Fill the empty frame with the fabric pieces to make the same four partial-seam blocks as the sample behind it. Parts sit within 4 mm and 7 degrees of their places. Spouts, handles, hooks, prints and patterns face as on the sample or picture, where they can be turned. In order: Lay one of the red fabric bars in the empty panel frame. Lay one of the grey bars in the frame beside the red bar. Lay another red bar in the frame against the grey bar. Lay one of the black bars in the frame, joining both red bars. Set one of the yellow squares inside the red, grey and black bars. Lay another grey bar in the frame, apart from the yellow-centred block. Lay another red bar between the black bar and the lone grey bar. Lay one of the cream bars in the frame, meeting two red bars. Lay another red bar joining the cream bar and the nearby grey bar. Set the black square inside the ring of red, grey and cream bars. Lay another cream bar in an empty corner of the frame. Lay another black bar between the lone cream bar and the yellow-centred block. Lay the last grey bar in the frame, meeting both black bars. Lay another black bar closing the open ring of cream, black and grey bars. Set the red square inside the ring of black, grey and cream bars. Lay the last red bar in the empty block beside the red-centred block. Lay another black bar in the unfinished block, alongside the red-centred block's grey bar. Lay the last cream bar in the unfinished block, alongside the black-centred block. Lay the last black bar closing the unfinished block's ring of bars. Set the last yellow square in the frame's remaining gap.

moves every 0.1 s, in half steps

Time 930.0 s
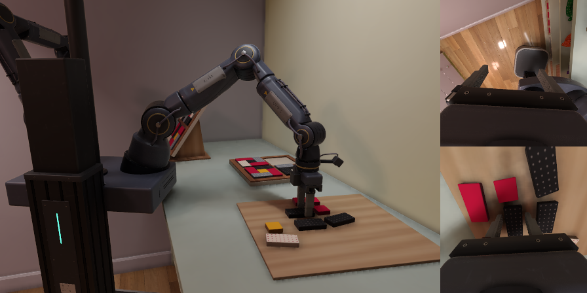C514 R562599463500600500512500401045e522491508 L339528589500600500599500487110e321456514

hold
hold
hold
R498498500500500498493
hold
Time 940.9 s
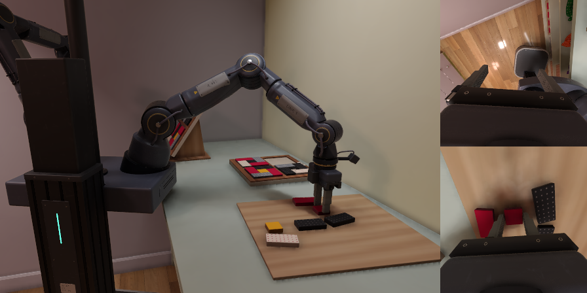C514 R576599467500600500519500402039e525498509 L339528589500600500599500487110e321456514

hold
hold
R498500500500500500493
hold
R498500500500500500504
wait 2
R498482500
R498464504
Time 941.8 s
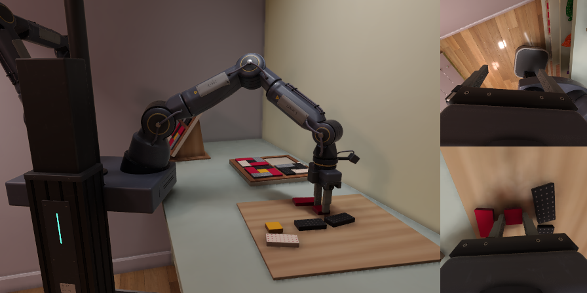C514 R576598467500600500519500402039e525497509 L339528589500600500599500487110e321456514

R498444524
R499436552
R499446582500498500500
R497470598
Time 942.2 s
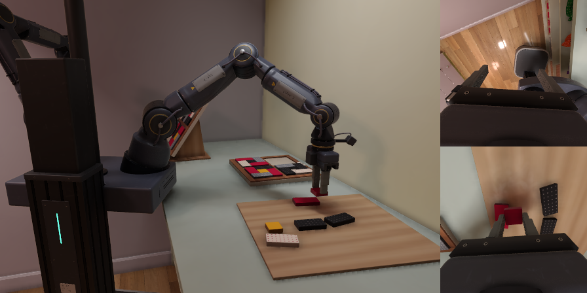C514 R576586478500600500520500402039e519489515 L339528589500600500599500487110e321456514

R498486606500498500500e475480554
R498494608500498500500
R498498612500498500500
R498498610500498500500
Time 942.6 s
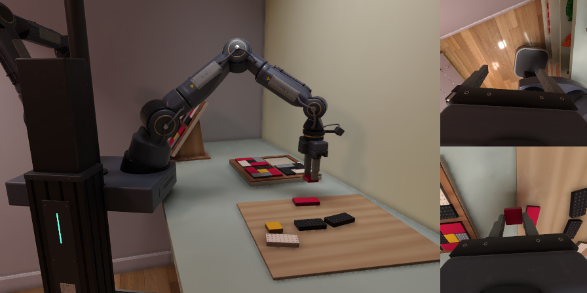C514 R576585501500600500521500402039e514485526 L339528589500600500599500487110e321456514

R498498608502498500500
R498498608502498500500
R498498610
R498498608500498500500e481512551
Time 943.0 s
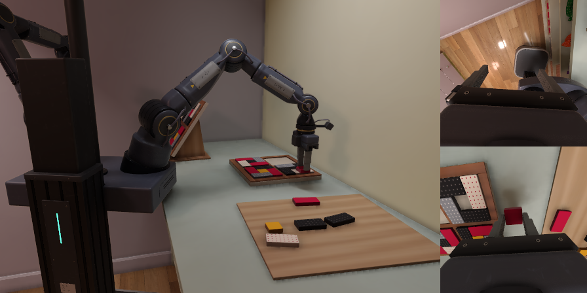C514 R576585525500600500522500402039e510485535 L339528589500600500599500487110e321456514

R498500606
R496504606500496500500
R497512600
R498518586
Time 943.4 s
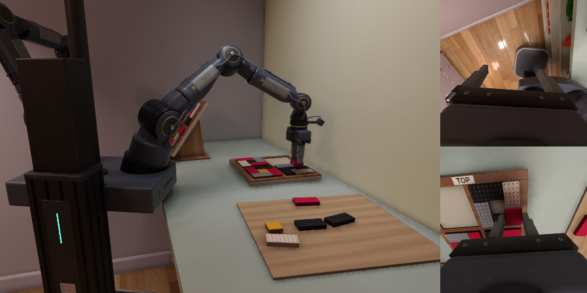C514 R576585545500600500524500403039e507489545 L339528589500600500599500487110e321456514

R499522556
R498520526
R497514508
hold
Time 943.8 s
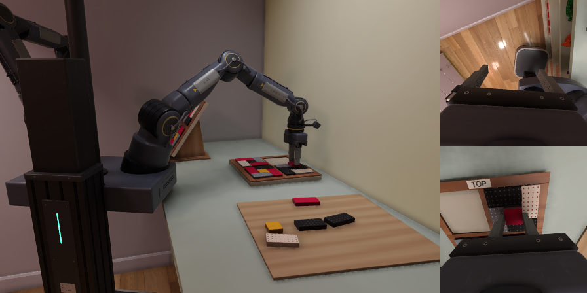C514 R575590556500600500524500403039e508493549 L339528589500600500599500487110e321456514

hold
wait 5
R498500498
R498504498
R498508498
